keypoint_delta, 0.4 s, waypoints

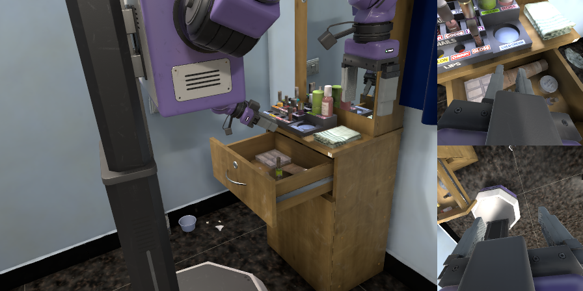R 276 240 677, 0 100 0, 33 0 -95, 94. L 145 459 1141, 84 54 8, 2 12 -99, 24. Base. Camera 1159, -4 41 91, 100 9 0

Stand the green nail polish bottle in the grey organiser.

R500500500 L552519501406568447436577443 B500500500
